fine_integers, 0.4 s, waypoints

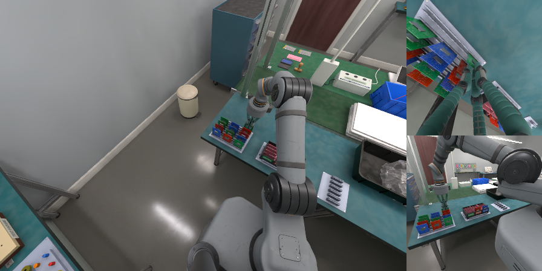R 605 276 837, 0 0 -100, 100 0 0, 7. Base. Camera -2 207 1585, 45 30 -84, 56 -83 0
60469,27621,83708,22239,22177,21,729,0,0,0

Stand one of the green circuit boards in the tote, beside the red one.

60515,27664,84981,22239,22176,37,1,2,8,0
